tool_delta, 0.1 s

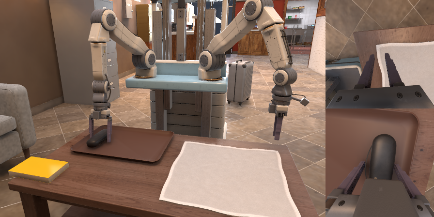R -304 477 1016, -6 98 -20, -96 0 28, 80. L 461 418 894, 0 100 0, -28 0 -96, 28. Camera 500, -1 31 95, 100 2 0

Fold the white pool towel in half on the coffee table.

R500499493
